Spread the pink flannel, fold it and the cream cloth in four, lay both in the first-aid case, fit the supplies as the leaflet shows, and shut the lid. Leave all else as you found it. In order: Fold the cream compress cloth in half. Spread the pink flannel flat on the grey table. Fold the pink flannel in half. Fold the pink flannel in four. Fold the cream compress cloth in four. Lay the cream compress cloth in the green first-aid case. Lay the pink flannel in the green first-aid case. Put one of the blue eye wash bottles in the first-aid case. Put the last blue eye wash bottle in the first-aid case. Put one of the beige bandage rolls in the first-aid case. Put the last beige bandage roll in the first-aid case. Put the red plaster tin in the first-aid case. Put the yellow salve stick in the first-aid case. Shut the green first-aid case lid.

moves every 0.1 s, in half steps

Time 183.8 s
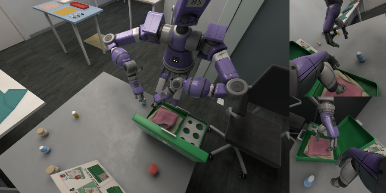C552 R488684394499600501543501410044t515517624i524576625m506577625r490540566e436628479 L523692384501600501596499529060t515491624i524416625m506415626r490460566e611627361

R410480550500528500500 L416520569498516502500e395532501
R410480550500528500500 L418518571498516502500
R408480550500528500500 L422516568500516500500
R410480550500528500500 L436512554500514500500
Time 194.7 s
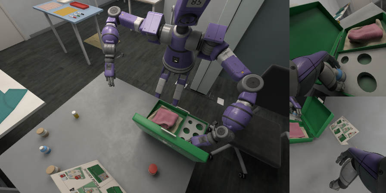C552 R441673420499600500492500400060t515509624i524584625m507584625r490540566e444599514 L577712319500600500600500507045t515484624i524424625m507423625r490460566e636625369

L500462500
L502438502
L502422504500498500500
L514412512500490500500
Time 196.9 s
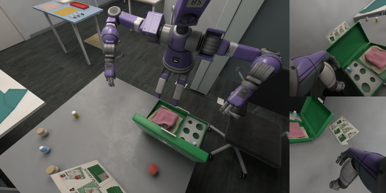C552 R441673420499600500492500400060t515509624i524584625m507584625r490540566e444600514 L605644345500600500570500571045t515483624i524424625m507423625r490460566e674614412

hold
B500499501
B501496502
B503493504
B504488507
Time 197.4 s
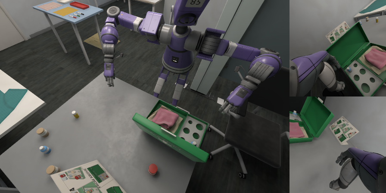C552 R439673419499600500493500400060t515509624i524584625m507584625r490540566e442600514 L604644346500600500570500572045t515483624i524424625m507423625r490460566e672614412

B505484510
B506481512
B508478514
B509474517
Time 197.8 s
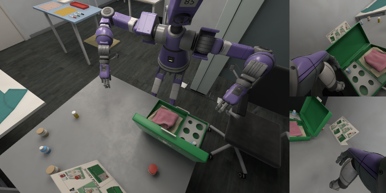C552 R432673416499600500497500400060t515509624i524584625m507584625r490540566e433600510 L599644348500600500567500574045t515483624i524424625m507423625r490460566e666614417

B510470519
B511468519
B512466521
B512465522
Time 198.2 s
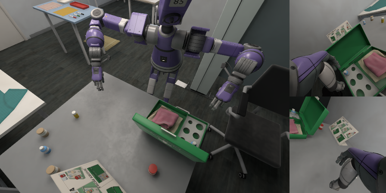C552 R421673409499600500503500400060t515509624i524584625m507584625r490540566e416600504 L592644352500600500562500578045t515483624i524424625m507423625r490460566e655614425

B513464523
B513462524
B513462524
B513462524
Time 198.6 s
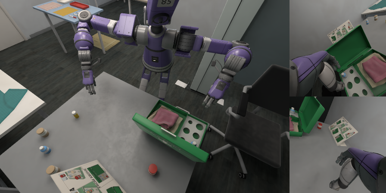C552 R408673401499600500510500401060t515509624i524584625m507584625r490540566e397600495 L583644356500600500556500583045t515483624i524424625m507423625r490460566e641614433

B514462524
B513463523
B512464523
B512465522
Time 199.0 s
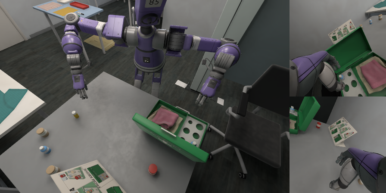C552 R398673392499600500516500401060t515509624i524584625m507584625r490540566e378600484 L575644359500600500551500586045t515483624i524424625m507423625r490460566e626614440

B511467520
B511470519
L500500500 B510473517
B508475516
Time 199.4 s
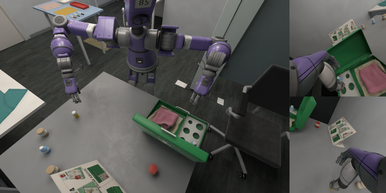C552 R389673384500600500522500402060t515509624i524584625m507584625r490540566e364600475 L567643361500600500546500589045t515483624i524424625m507423625r490460566e614614445

B507478514
B506481512
B505486509
B504490506
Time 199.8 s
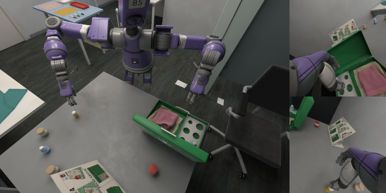C552 R383673378500600500526500403060t515509624i524584625m507584625r490540566e355600469 L562643362500600500542500591045t515483624i524424625m507423625r490460566e606614448

B502493504
hold
hold
hold
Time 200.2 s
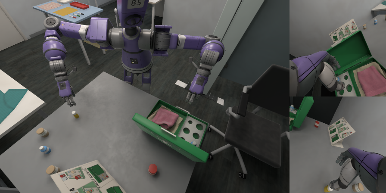C552 R382673378500600500526500404060t515509624i524584625m507584625r490540566e353600467 L561643362500600500542500591045t515483624i524424625m507423625r490460566e604614448

hold
hold
hold
hold
hold
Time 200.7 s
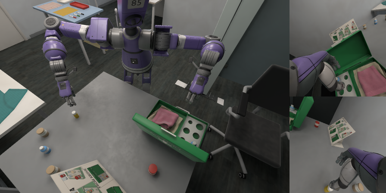C552 R382673378499600500526500403060t515509624i524584625m507584625r490540566e353600467 L562643362500600500542500591045t515483624i524424625m507423625r490460566e604614448

R500502500 L500502500
R500510500e501500496 L500510500e500494502
R500526502502500500500e501504492 L500526500502500500500e501496504
R500540502e502510488 L500540500e499502504
